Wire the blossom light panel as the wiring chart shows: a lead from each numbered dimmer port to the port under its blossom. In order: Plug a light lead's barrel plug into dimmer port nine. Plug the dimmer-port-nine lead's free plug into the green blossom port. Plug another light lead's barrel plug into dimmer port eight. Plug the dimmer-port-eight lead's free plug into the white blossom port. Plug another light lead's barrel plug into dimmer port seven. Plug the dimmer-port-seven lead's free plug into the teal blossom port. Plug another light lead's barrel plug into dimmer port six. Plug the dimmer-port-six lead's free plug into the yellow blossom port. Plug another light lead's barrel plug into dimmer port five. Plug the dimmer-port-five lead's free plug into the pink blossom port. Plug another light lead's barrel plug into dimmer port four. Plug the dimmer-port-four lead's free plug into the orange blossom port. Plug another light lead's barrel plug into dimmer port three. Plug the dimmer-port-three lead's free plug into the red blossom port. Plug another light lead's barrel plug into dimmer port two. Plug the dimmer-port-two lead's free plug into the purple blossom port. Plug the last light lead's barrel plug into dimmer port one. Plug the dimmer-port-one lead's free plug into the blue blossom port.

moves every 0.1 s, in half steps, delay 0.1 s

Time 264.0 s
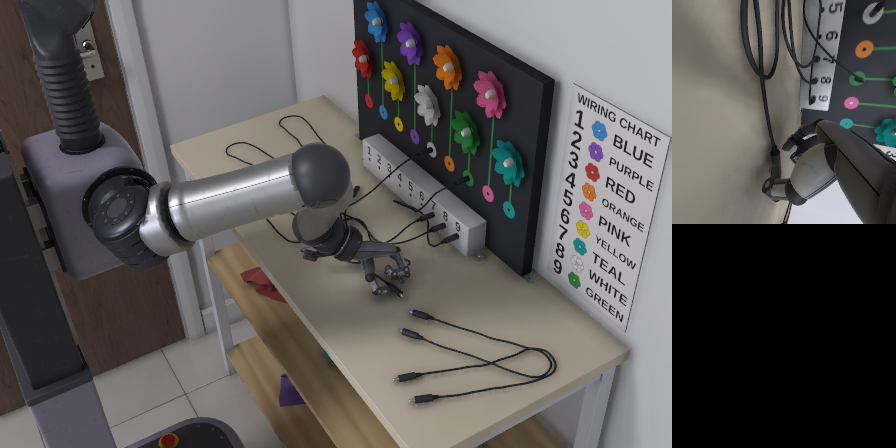C538 R510757523540577451581494558014t514521591i514558591m506537562r492534555e482665484

hold
hold
Rt501500500
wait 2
Rt501504501i500495500
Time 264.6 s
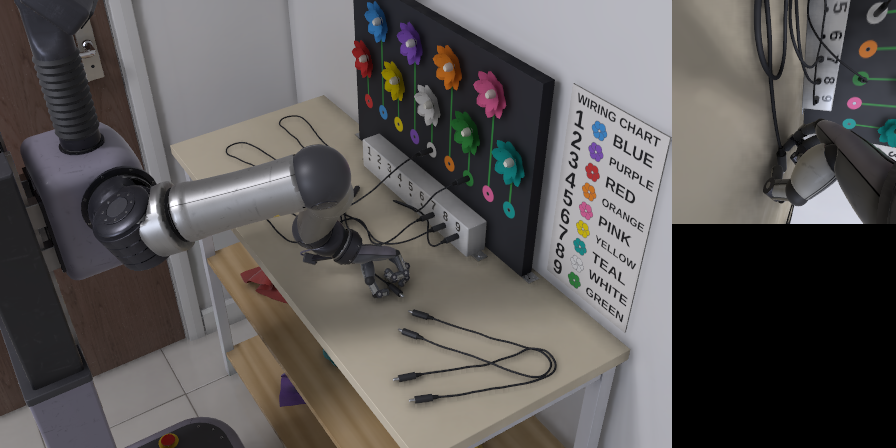C538 R510758523540577451581494558013t513522590i514558591m506537562r492534555e482665484

R500502502
Ri500495500
Rt502502500i501495500
Rt502502500i501495500
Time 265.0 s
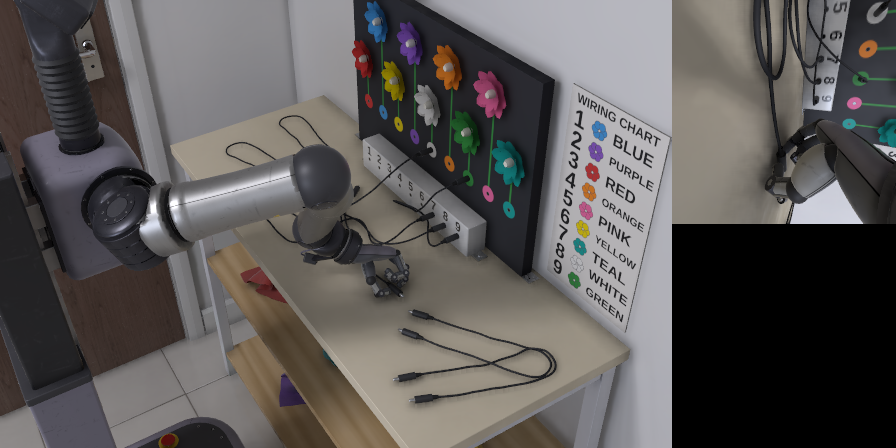C538 R511758523540577451581494558007t513525590i515552592m506537562r492534555e482665484

R498502500i501495500
Rt501503500i500495500
Ri501495500
Rt501500500i500498499
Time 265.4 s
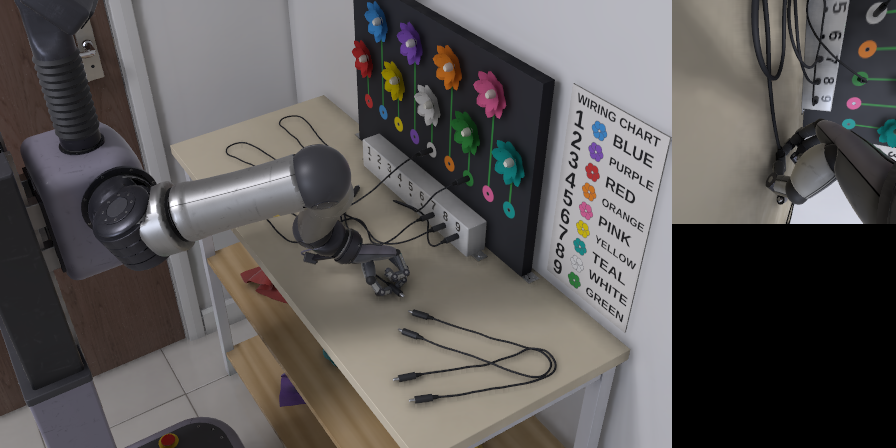C538 R511758523541577451581494558003t514527590i515548592m506537562r492534555e482665484

Rt501504498i501495497m500500498r500500498
Rt502508496i502492495m500500497
Rt502509496i502491495r500500497
Rt502510496i502490495m500500497
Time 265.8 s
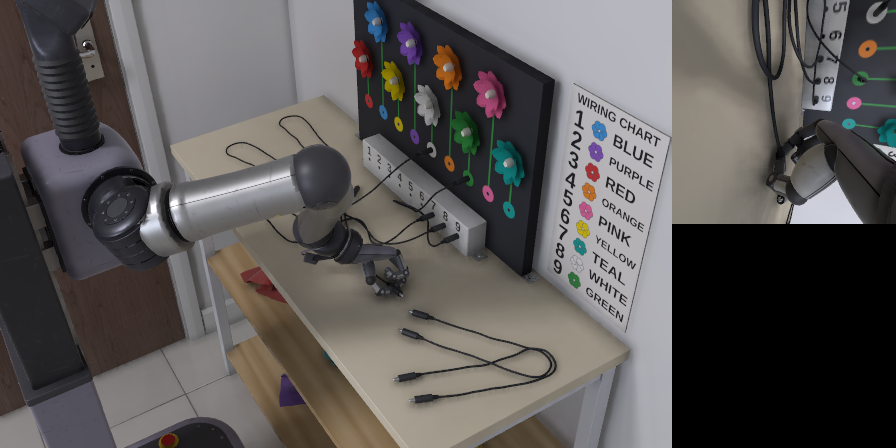C538 R511758523541577451581494558002t514527590i517548591m506537560r492534553e482665484

Rt501510496r500500498
Rm500500497r500500498
Rr500500498
R496506499
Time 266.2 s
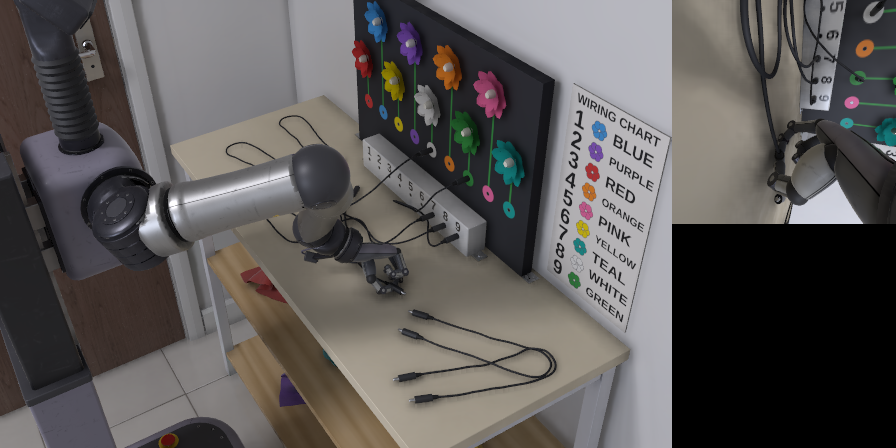C538 R511757523541577452581493558000t513528590i522545590m506537557r492534551e482665484

R494498499t504510495m500500498r500500498
R494484499
R496462501
R500436502498496502500t504508497m500500498r500501498
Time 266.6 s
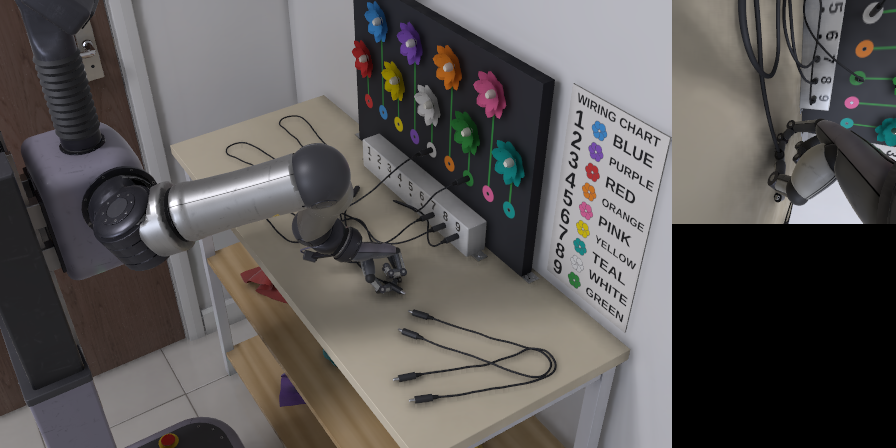C538 R511755523540577451581494558000t513529589i522545591m506537555r492534549e481663483

R502416502498490502500t504504498i494495497e478446453
R508404501495478505500t504503499i494497498m500501498
R516396502493464507500r500501499
R521396503489452510500t501505498i499497498
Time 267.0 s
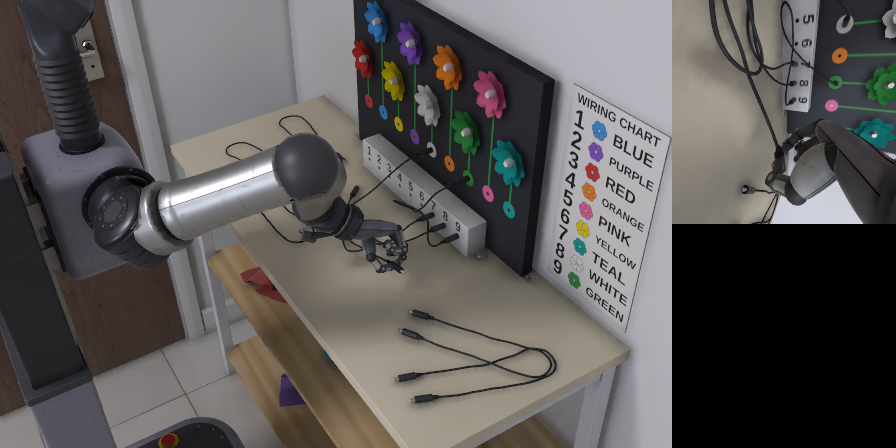C538 R512739523543577454574498567003t517527590i516547591m506538553r492535547e476652473

R525402503487444512500t500507497i500496498
R523424503483436512500t500508497i501495498
R522452501481430511500t500508497i501493497
R520478497479424509500t501509496i502492496
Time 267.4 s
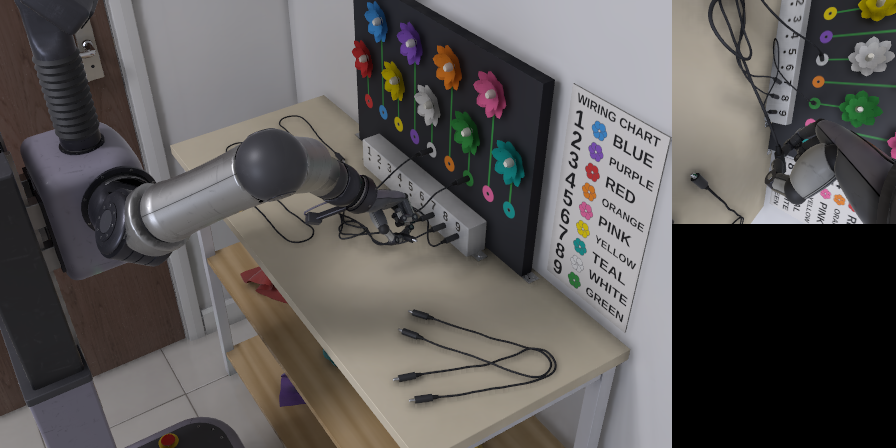C538 R517725524553577465545509589003t516527590i515547592m506538553r492536547e467643461

R520492495479422507500t501510495i502491495
R522500497478420505500
R524504499478422501500t501512495i501489494
R533512504477424497500
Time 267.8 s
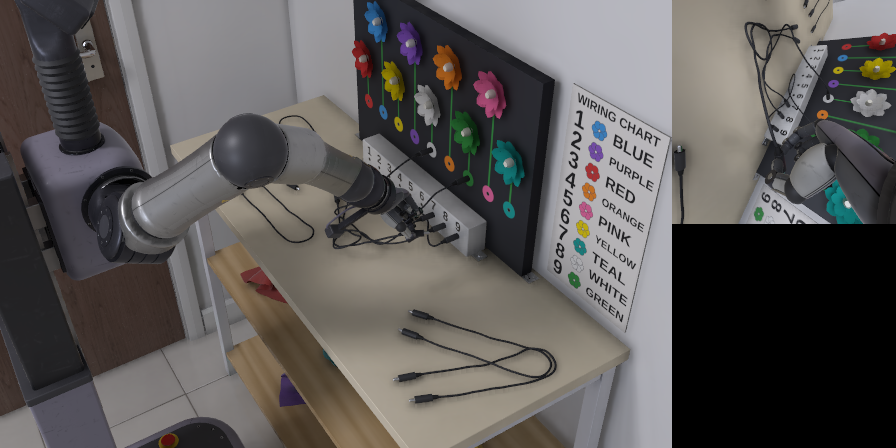C538 R521725524563576482499523597002t516528590i516547592m506538553r492536547e462635466

R542526511479426497500
R553536519481434496500t500508496i501492496
R558538525485446496500t500507496i501493496e542540573
R560532528489462495500t500508496e541548553
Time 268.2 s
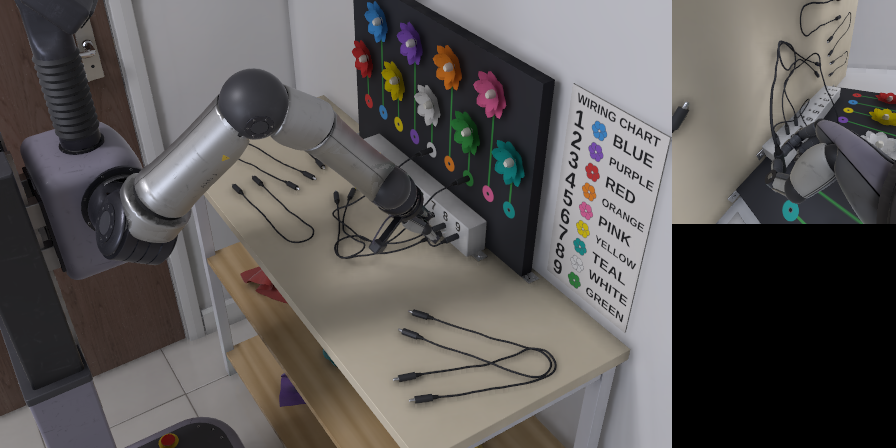C538 R530730527568573501463534586002t516527591i515547592m506538552r492536547e465635485

R559522531494478497500t500510495i502491495
R552512529498488498500t500511494i502490494
R540506525t500507496i501493496
R524502517t500506497i500495497
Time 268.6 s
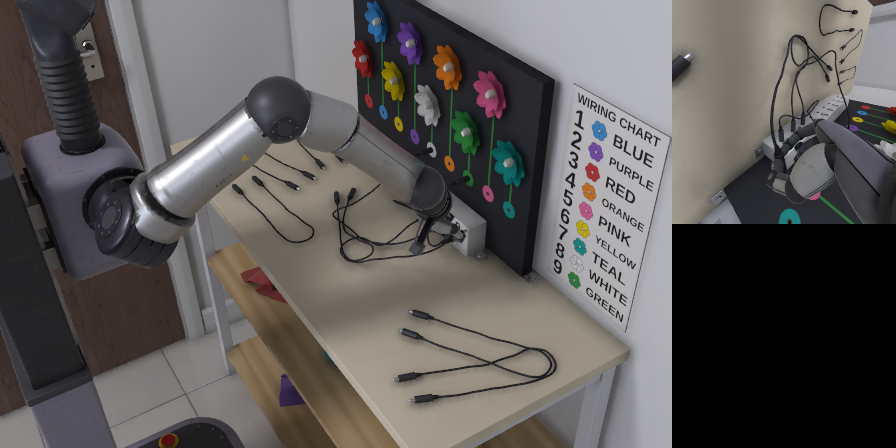C538 R540734532569572506454537581002t515528591i516547592m506538552r492536547e470643492

R511498509
R503498504
hold
hold
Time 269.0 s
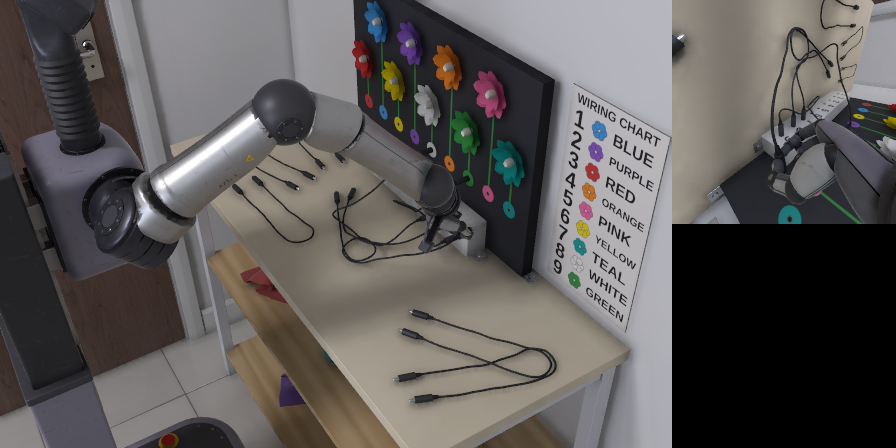C538 R542734533569572506454537581003t515527591i515547592m506538552r492536547e471644494

hold
hold
hold
hold
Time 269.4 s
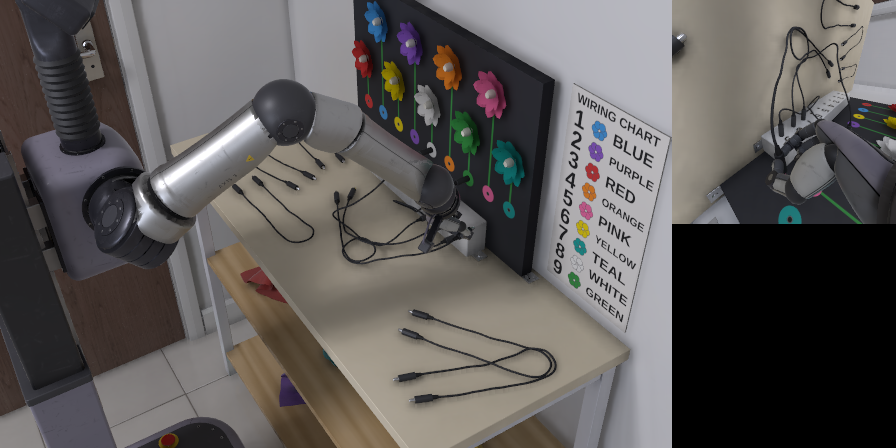C538 R542734533569572506454537581003t515527591i515547592m506538552r492536547e471644494

R511492505
R523486507498500500500
R542480513
R550476515498502502500
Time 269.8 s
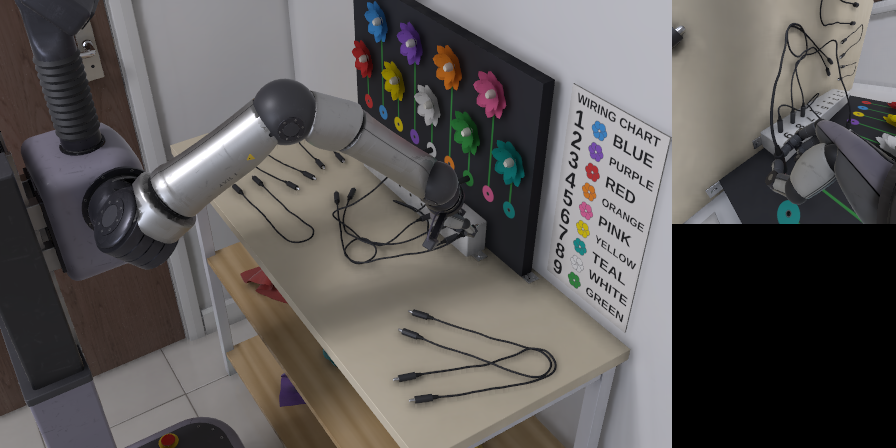C538 R545732534569572506454537581003t515527591i515547592m506538552r492536547e471645497

R552474515498502502500
R548478514
R536484511
R524492511
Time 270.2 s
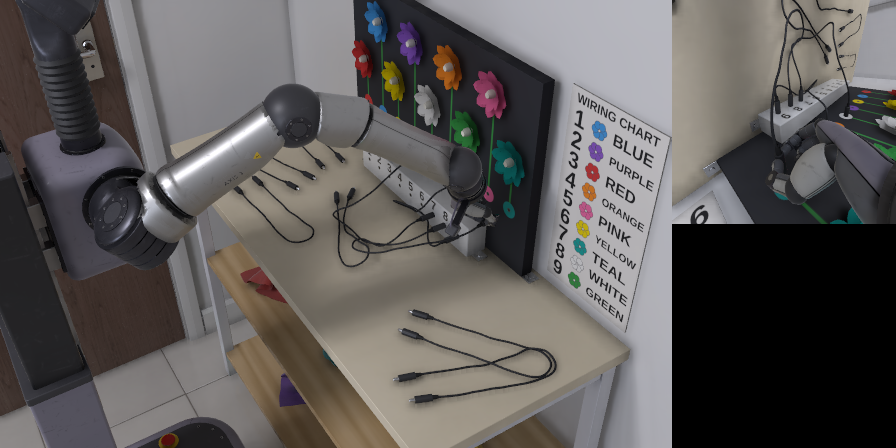C538 R554729536568574505454537581003t515527591i515547592m506538552r492536547e474651502

R513496508
R509496509
R507496507t499506498i501494497
R507498505
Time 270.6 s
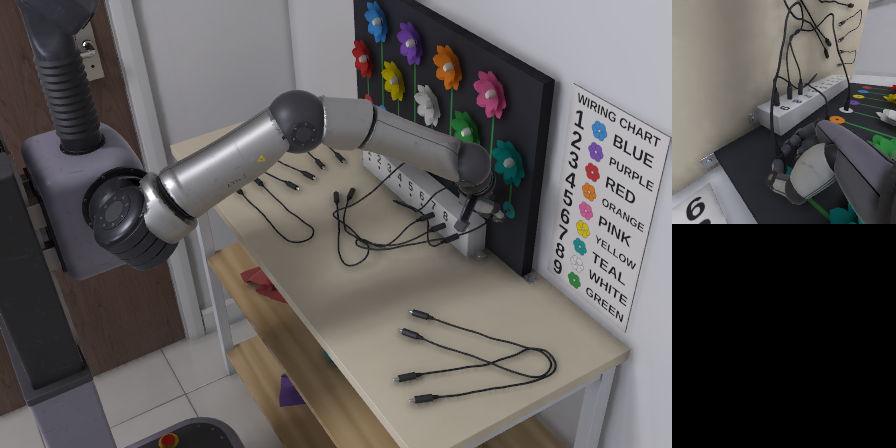C538 R557728537568573505454537581003t515527591i515547592m506538552r492536547e475654503

R505498505
R504498503
R503496504
R503496504t500506497
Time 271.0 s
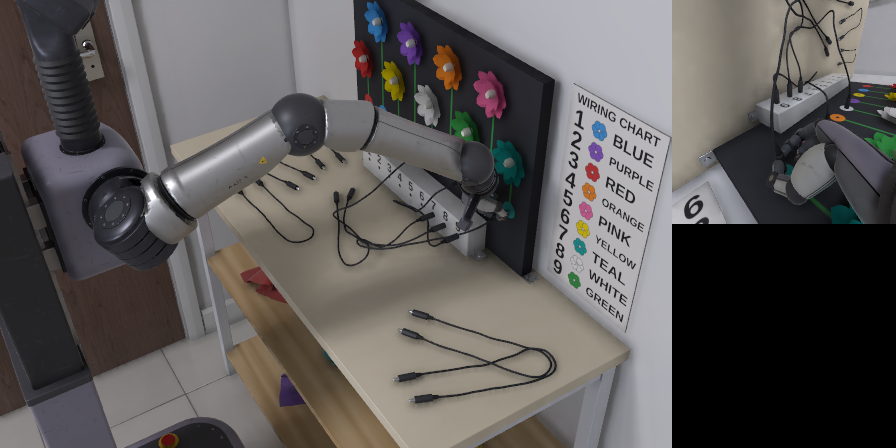C538 R558728538568573505454537581003t514527591i515547592m506538552r492536547e475655504

Rt501507496i502493496
R501496504t501508496i502492495
Rt501509496i502491495
R499494504t500510495i501490494
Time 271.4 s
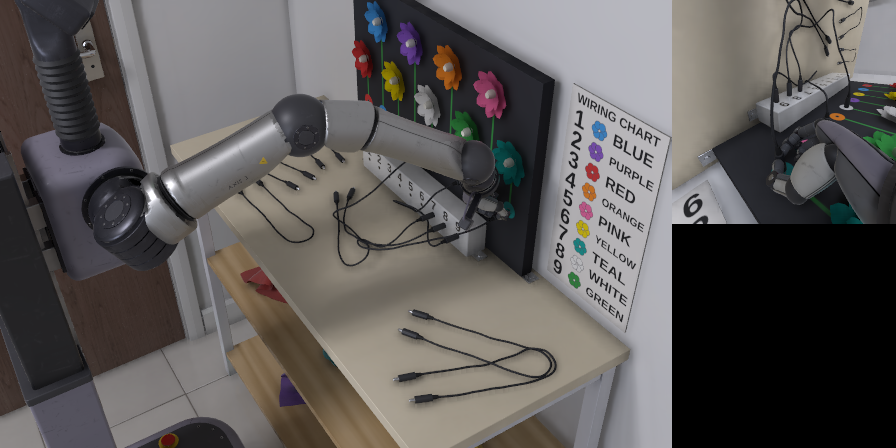C538 R558728538568573505454537581002t515528590i517547592m506538552r492536547e475655504

Rt500511495i500489494
Ri499490494
R497496504
hold
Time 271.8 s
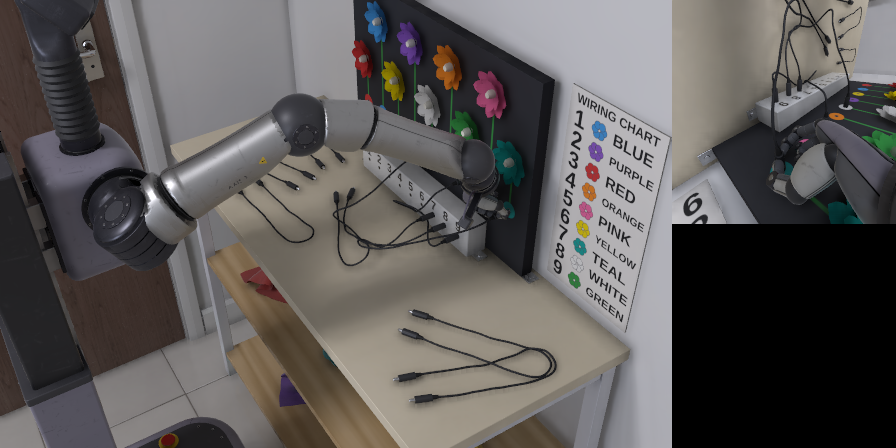C538 R558728538568573505454537581002t514527591i516547592m506538553r492536547e475655504

hold
R500496502
hold
Rt501514493i502487492
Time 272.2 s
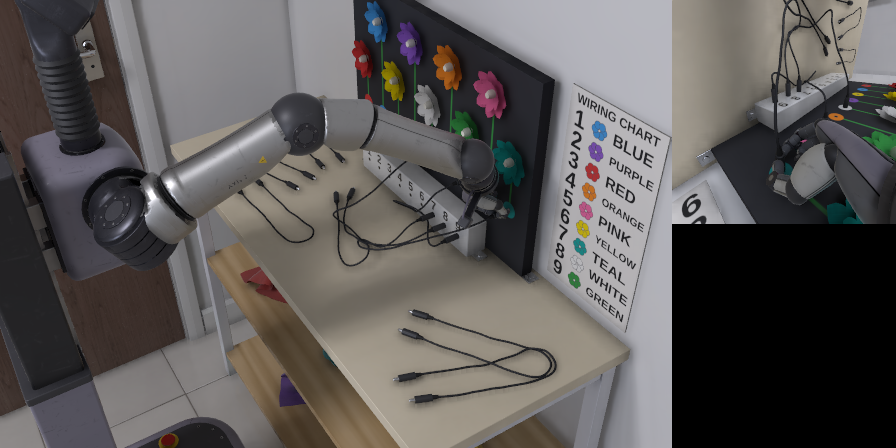C538 R558728538568573505454537581002t514527591i516547592m506538552r492536547e475655504

Rt503520488i504482487r500500501
Ri504482486
R502496502t503521487i504481486
R504494503
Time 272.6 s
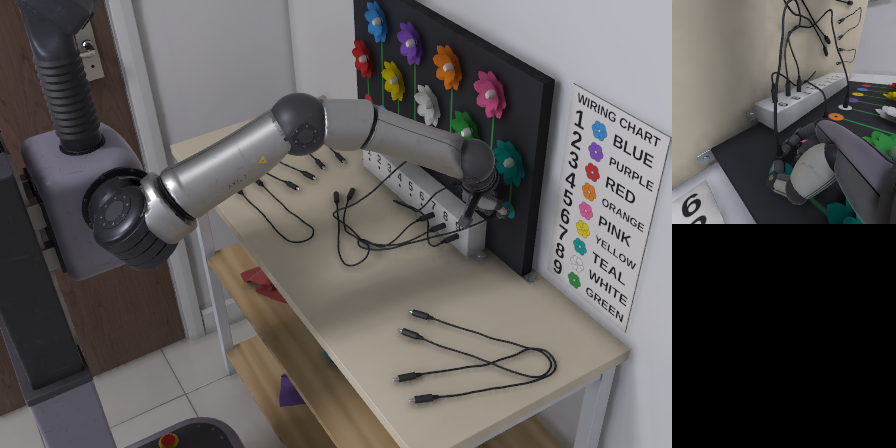C538 R558728538568573505454537581002t515527591i515547592m506538552r492536547e475655504

R508494503
R512494502
R514494502
R514498502
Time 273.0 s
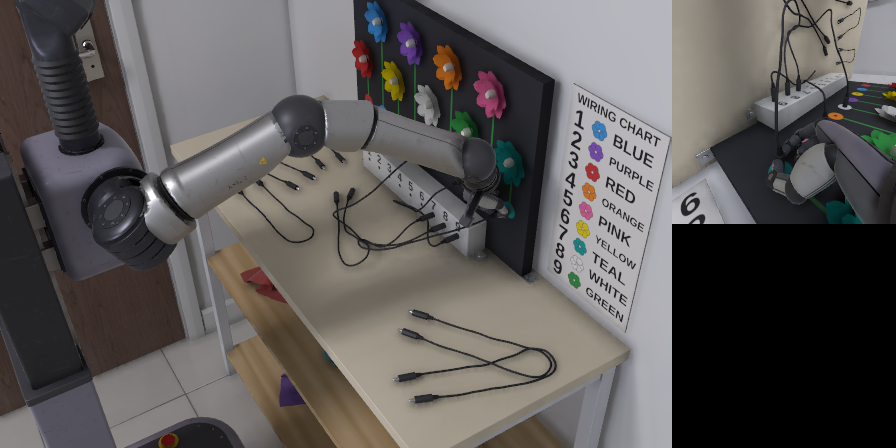C538 R558727539567574505454537580002t516528591i515547593m506538552r492536547e475657504

R514498502
R515498504
R515498506
R515496508
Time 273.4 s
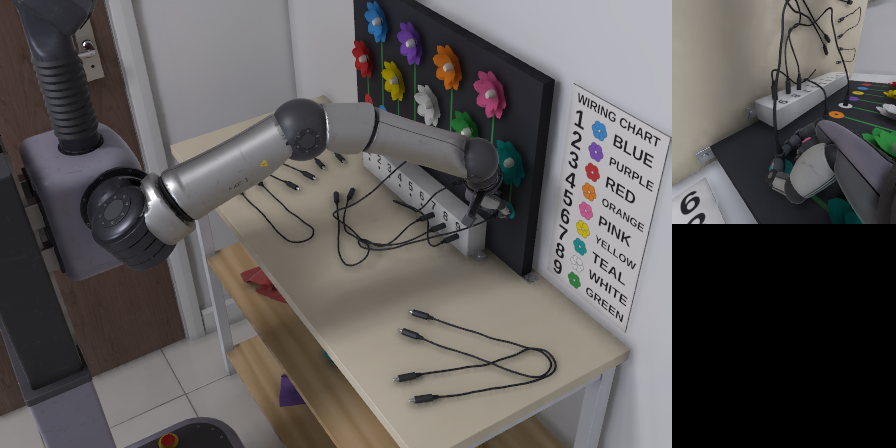C538 R559728539567574505454537580002t517529590i515548593m506538552r492536547e476658505

R517494508t500519488i505480484r500500499
R513494506
R513492504
R514492502
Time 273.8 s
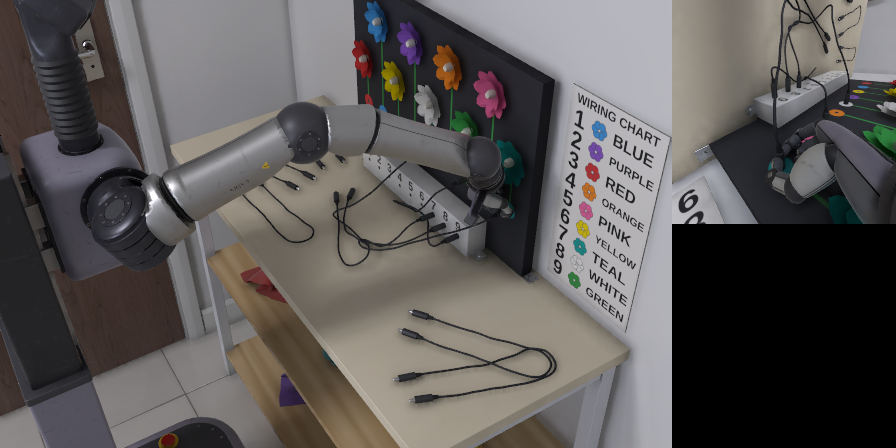C538 R560728539567574505454537580002t517528590i515548593m506538552r492536547e476660505

R514494502
hold
hold
R513494504
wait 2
R504496503
R498496502
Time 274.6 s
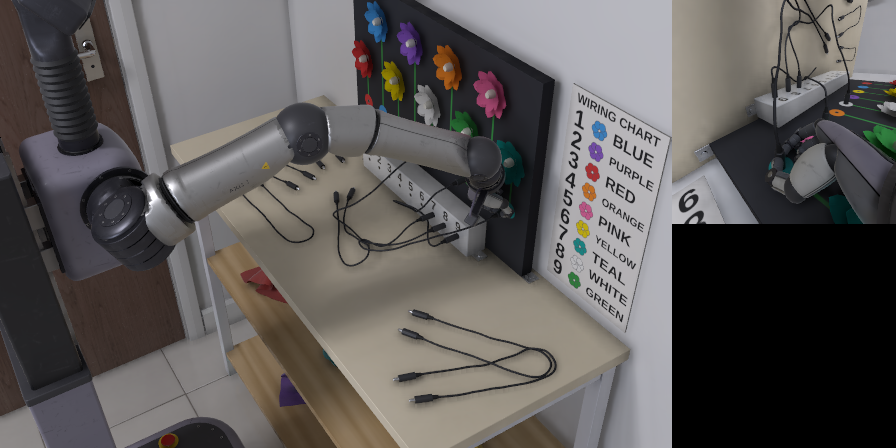C538 R560728539567574505454537580002t517529590i516548593m506538552r492536547e476660505

R494496501
R492496499
hold
Rt500518489i504481486
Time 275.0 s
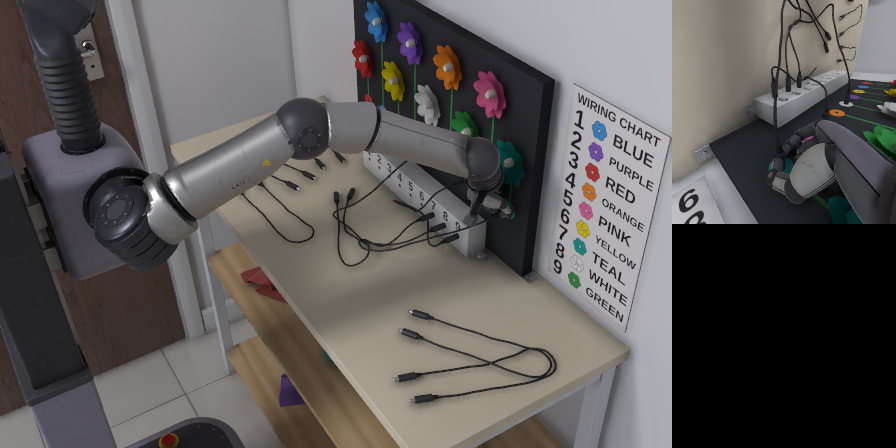C538 R560728539568573505454537581002t516529590i515548593m506538552r492536547e476657505

Rt501515491i504484489
Rt501517490i504482487
Rt501519488i504480485
Rt502520488i505480485
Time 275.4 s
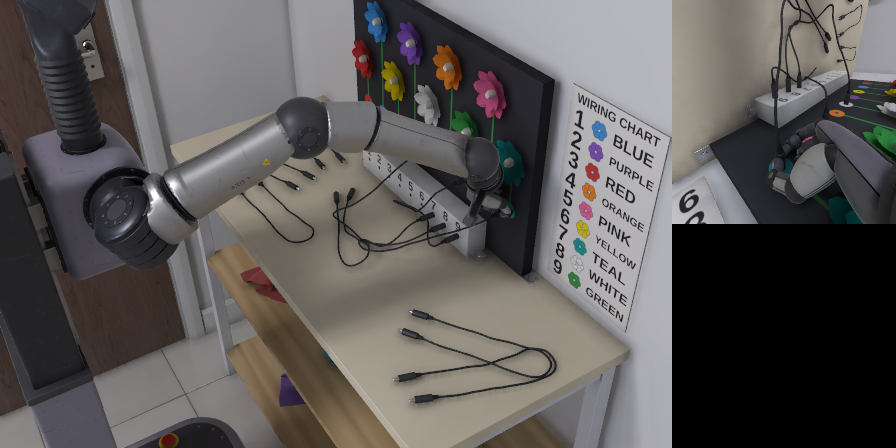C538 R560728539568573505454537581002t516529590i515548593m506538552r492536547e476657505

hold
hold
Rt501511494i503488493
Rt500500499i501500500
Rt500498500i500501500
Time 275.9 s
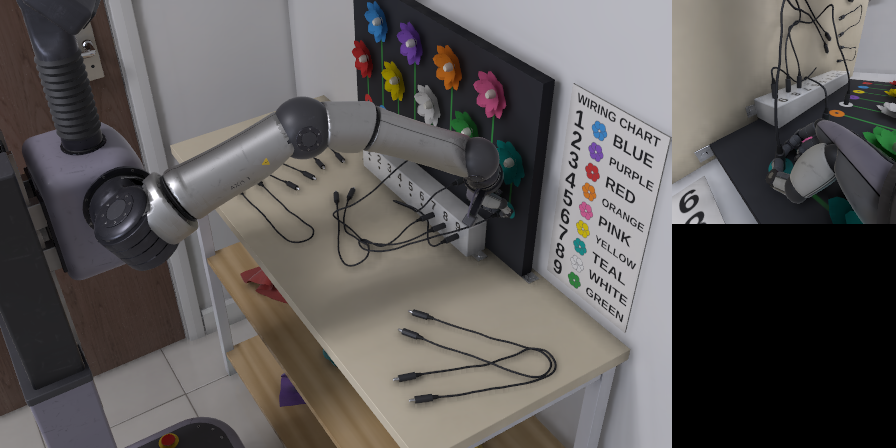C538 R560728539568573505454537581002t516529591i515548593m506538552r492536547e476657505

Rt500497500i500503500
Rt500496500i500503499
Rt499493500i499509499m500499502r500499502
Rt499495500i499507499m500499506r500499504
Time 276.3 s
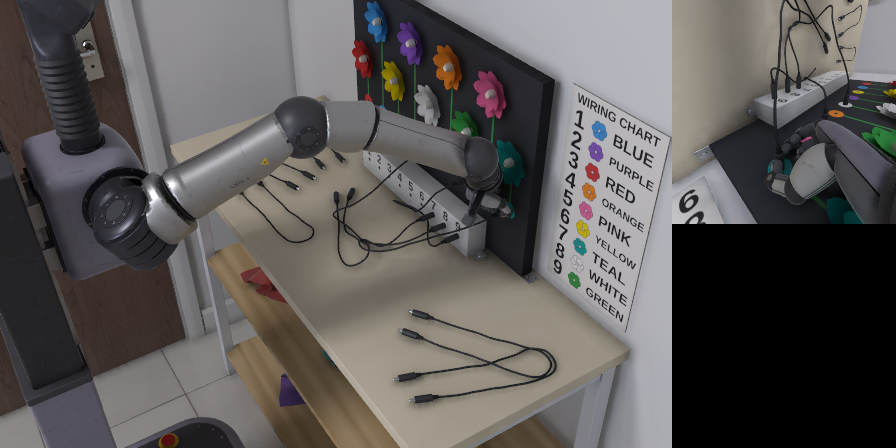C538 R559727539568573505454537581007t516525591i515552593m506538553r492536547e476657505

Rt499498500m500498506r500500505
Rt499500500i500501499m500499506r500499505
Rm500500504r500499504
Rr500499503
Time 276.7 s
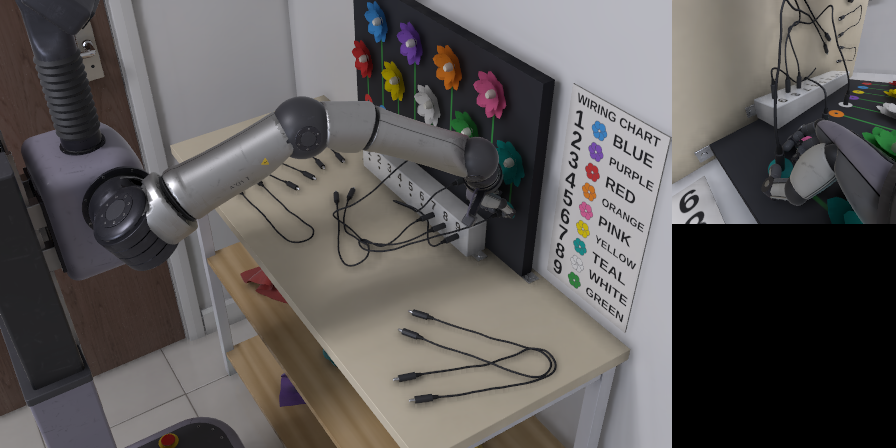C538 R559727539568573505454537581013t515521591i514558592m506536560r492534552e476657505

Rm500501502r500500502
R496496501
R494490503r500500501
R488482504e493482495
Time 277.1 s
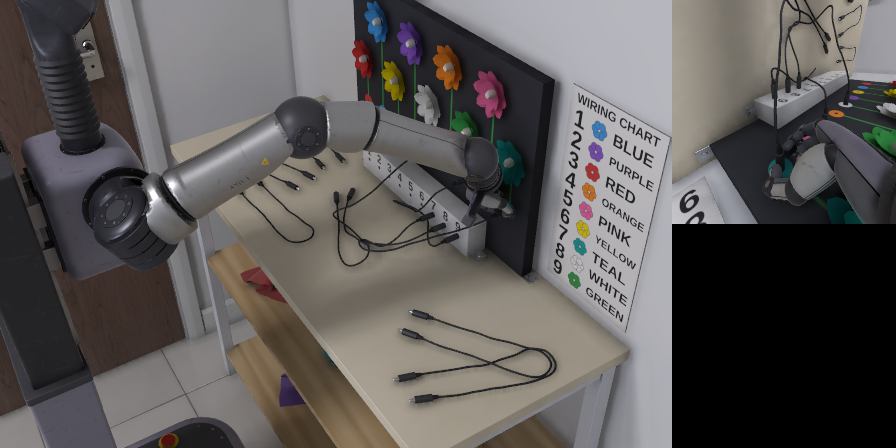C538 R559727539568573505454537581013t515521591i514558592m506537562r492534555e475657505

R478474501e487468494
R463468493e478448487
R443466483e465430482
R425464470e456416470
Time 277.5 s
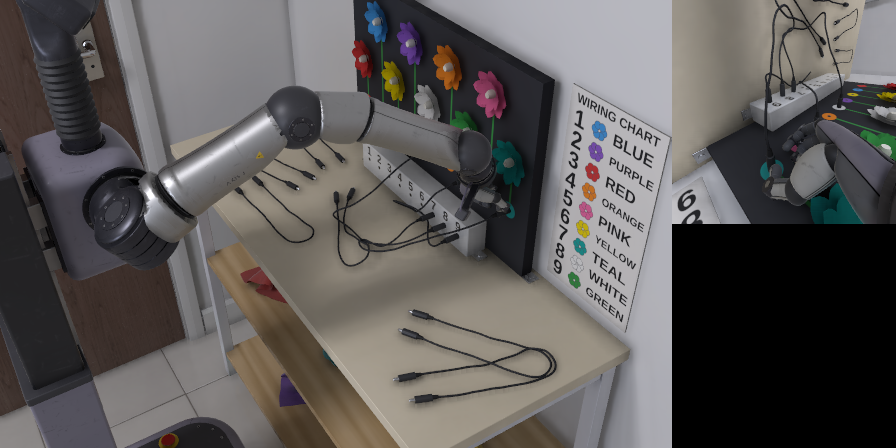C538 R554723538568573505454537581013t515521591i514558592m506537562r492534555e472649503

R411464451e446410455
R404464442e440412445
R405466438e438422442
R414470443e441436447
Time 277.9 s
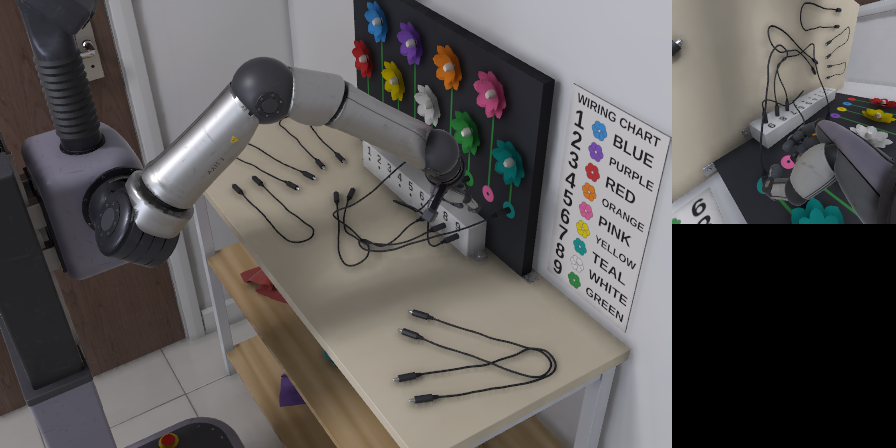C538 R539717529568573505454537581013t515521591i514558592m506537562r492534555e462633494

R427474451e448450457
R442480461e457464467
R458484473e469476476
R474490483
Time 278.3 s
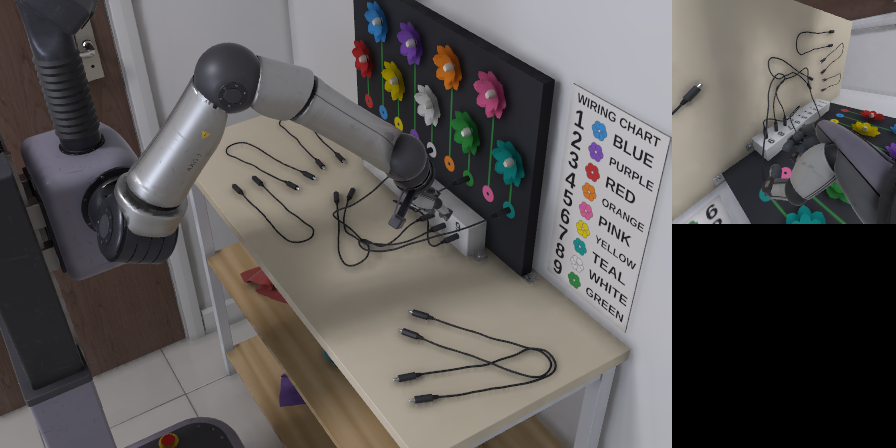C538 R528713521568573505454537581013t515521591i514558592m506537562r492534555e454626487

R487494492
hold
hold
hold
hold
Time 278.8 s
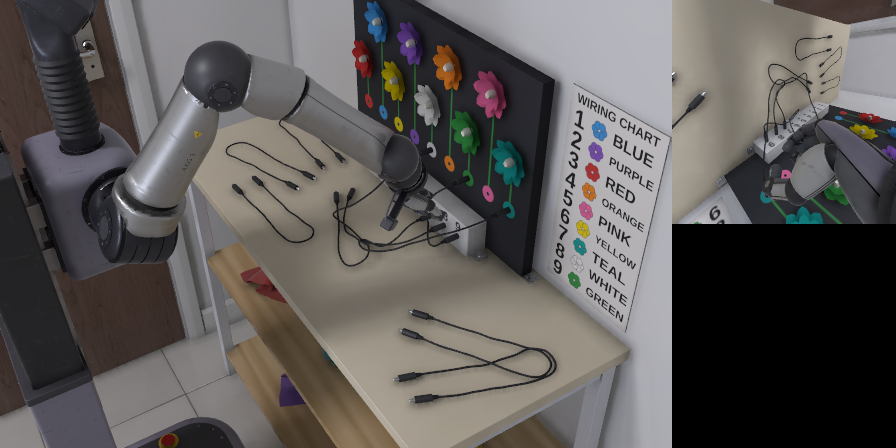C538 R526712520568573505454537581013t515521591i514558592m506537562r492534555e452625486

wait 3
R498498502 B500504500
B499514500
B499528499
B498542499
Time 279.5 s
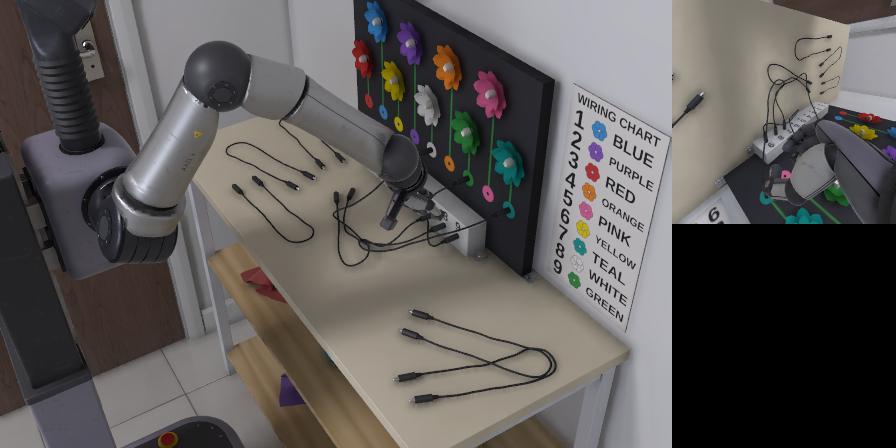C538 R525713523568573505454537581013t515521591i514558592m506537562r492534555e449625491

B498553499
B498559499
B498560499
B498557499
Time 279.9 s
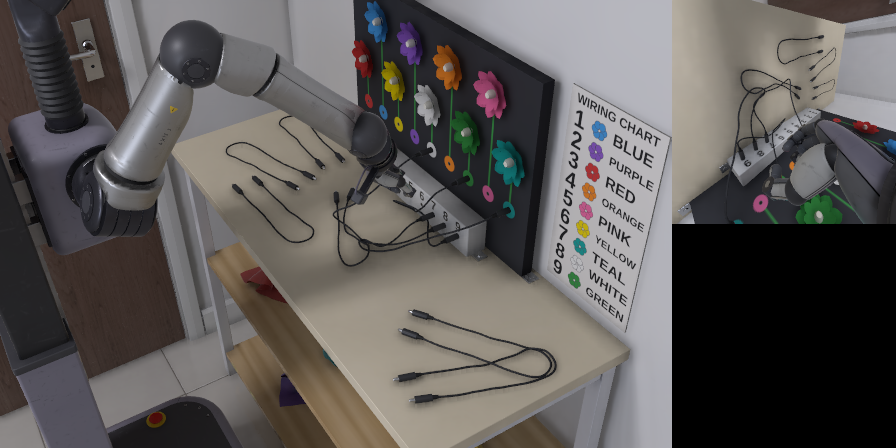C538 R512712543568573504455537581013t515521591i514558592m506537562r492534555e437625511

B498550499
B498539499
B499526500
hold
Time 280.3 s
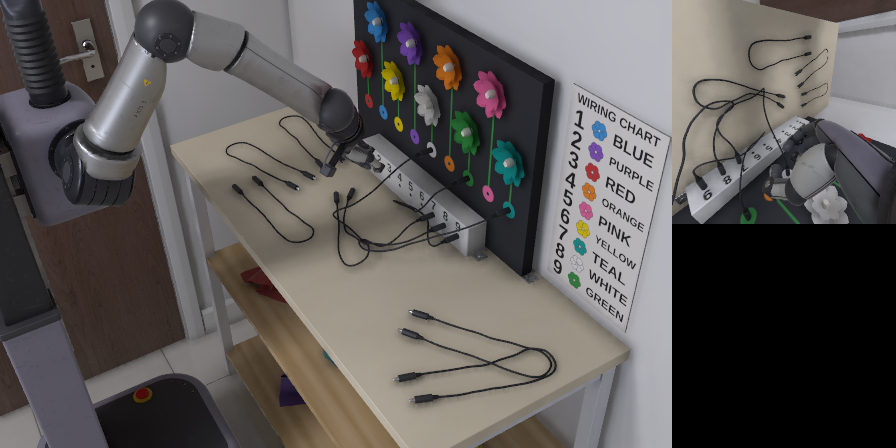C538 R502712559568573504455538581013t515521591i514558592m506537562r492534555e428625526

hold
hold
hold
hold
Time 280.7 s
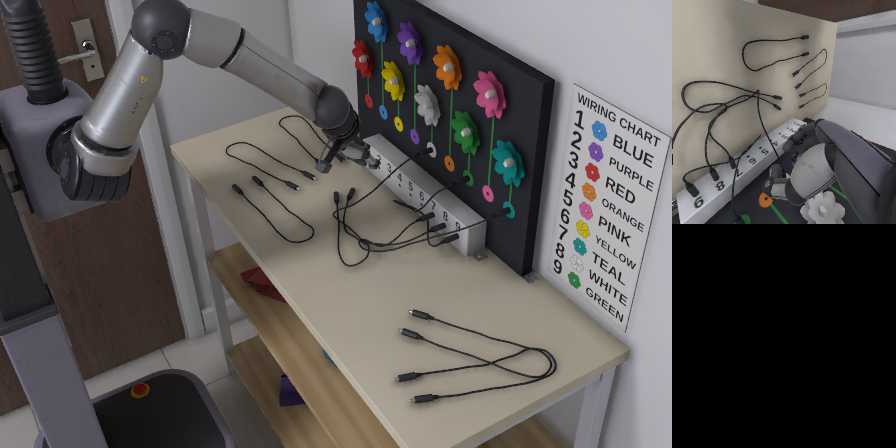C538 R502713559568573504455537581013t515521591i514558592m506537562r492534555e428625526

hold
hold
hold
hold
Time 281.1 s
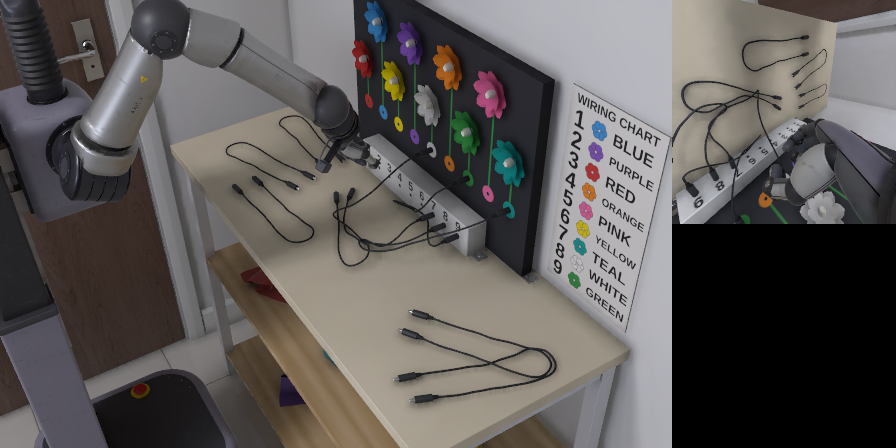C538 R502712560568573504455537581013t515521591i514558592m506537562r492534555e427625526

hold
R495502509502496500500
R494508517504492501500
R492516527509484505500
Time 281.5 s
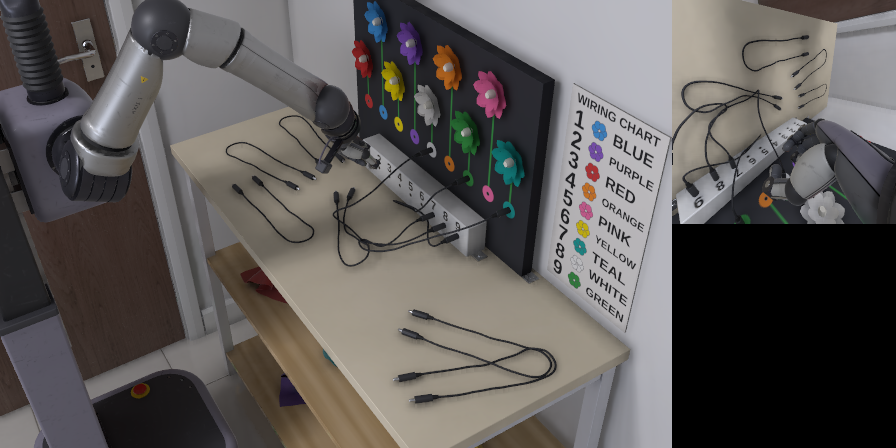C538 R501713560568573506454537581013t515521591i514558592m506537562r492534555e428625525

R489522538511478507500
R485530552513470510500
R482538563516464512500
R480544573518458514500
